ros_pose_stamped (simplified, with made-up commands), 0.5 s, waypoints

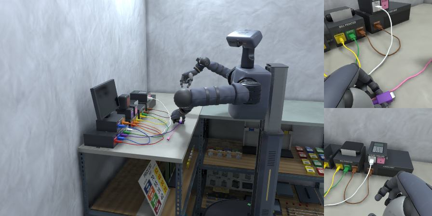R 399 -363 205, 17 48 -86, 94 -34 0, 14, tips 15 26 124, 15 67 125, 6 44 74, -10 40 66, -22 39 60. L 420 -136 15, -20 -45 -87, -91 41 0, 6, tips 16 -31 125, 16 -60 126, 6 -43 72, -10 -40 64, -21 -39 58. Base. Camera 358 1631 636, 10 -95 -29, -99 -10 0
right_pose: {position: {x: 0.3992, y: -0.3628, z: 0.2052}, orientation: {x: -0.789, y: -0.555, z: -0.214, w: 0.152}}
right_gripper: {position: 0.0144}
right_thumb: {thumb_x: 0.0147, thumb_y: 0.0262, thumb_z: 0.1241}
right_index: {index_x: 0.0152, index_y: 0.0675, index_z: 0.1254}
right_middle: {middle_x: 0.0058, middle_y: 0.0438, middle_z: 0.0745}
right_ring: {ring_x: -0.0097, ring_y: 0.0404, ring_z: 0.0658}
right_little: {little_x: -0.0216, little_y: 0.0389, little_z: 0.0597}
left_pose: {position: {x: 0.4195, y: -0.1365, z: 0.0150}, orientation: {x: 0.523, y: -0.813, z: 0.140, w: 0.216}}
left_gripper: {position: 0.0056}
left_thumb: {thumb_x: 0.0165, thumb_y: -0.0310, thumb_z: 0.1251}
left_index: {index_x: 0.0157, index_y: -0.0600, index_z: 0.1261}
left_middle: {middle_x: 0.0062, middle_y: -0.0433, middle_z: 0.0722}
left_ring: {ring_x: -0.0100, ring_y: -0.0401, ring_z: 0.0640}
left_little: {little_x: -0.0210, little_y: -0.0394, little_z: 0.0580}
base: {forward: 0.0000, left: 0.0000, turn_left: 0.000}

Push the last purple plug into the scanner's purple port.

right_pose: {position: {x: 0.4000, y: -0.3628, z: 0.2051}, orientation: {x: -0.789, y: -0.555, z: -0.214, w: 0.152}}
right_gripper: {position: 0.0141}
right_thumb: {thumb_x: 0.0147, thumb_y: 0.0263, thumb_z: 0.1241}
right_index: {index_x: 0.0151, index_y: 0.0670, index_z: 0.1253}
right_middle: {middle_x: 0.0057, middle_y: 0.0441, middle_z: 0.0747}
right_little: {little_x: -0.0216, little_y: 0.0392, little_z: 0.0590}
left_pose: {position: {x: 0.4255, y: -0.1323, z: 0.0608}, orientation: {x: 0.596, y: -0.761, z: 0.159, w: 0.202}}
left_gripper: {position: 0.0000}
left_thumb: {thumb_x: 0.0158, thumb_y: -0.0417, thumb_z: 0.1218}
left_index: {index_x: 0.0174, index_y: -0.0501, index_z: 0.1231}
left_middle: {middle_x: 0.0063, middle_y: -0.0435, middle_z: 0.0667}
left_ring: {ring_x: -0.0100, ring_y: -0.0400, ring_z: 0.0598}
left_little: {little_x: -0.0208, little_y: -0.0395, little_z: 0.0541}
base: {forward: 0.0001, left: 0.0000, turn_left: 0.000}
